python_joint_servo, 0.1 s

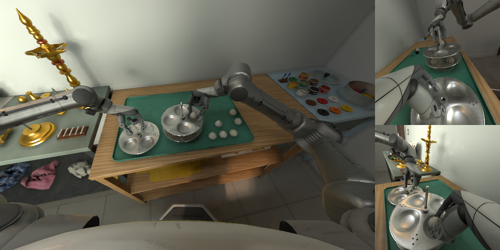R joints 49 43 -40 124 74 -72 36, 537 -22 124, -30 27 -91, 67 74 0, 15, tips 15 30 134, 17 73 135, 6 48 70, -11 45 62. L joints 40 79 -46 122 112 -52 -10, 487 254 56, -34 -23 -91, -55 84 -1, 22, tips 14 -24 134, 16 -78 135, 7 -47 80, -11 -44 71. Torso joints 642. Camera 132 3 535, 63 1 -77, 2 -100 0
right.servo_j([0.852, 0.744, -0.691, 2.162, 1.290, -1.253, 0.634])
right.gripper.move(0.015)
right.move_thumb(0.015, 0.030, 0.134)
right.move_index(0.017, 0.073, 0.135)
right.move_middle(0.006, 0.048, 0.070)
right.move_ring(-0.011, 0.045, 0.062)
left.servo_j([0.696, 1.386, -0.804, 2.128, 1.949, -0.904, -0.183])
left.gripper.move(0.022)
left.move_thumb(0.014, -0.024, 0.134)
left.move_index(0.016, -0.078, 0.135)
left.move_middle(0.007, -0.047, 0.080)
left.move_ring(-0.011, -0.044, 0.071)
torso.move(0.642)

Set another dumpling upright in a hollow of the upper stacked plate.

right.servo_j([0.843, 0.743, -0.696, 2.162, 1.282, -1.249, 0.630])
right.gripper.move(0.012)
right.move_thumb(0.015, 0.031, 0.134)
right.move_index(0.017, 0.072, 0.135)
right.move_middle(0.007, 0.048, 0.070)
right.move_ring(-0.011, 0.046, 0.062)
left.gripper.move(0.023)
left.move_thumb(0.015, -0.024, 0.134)
